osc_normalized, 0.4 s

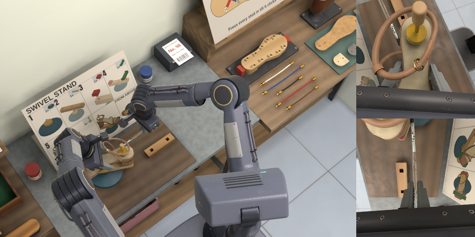R 541 -159 942, 1 0 -100, 100 10 1, 5. L 526 8 927, -22 -46 -86, -90 44 0, 52. Base. Camera -161 325 2590, 35 -32 -88, -62 -78 4

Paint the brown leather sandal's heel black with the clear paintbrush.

[-0.063, -0.079, -0.006, -0.004, -0.006, -0.057, 1.00, 0.000, 0.000, 0.000, 0.000, 0.000, 0.000, 0.41, 0.000, 0.000, 0.000]
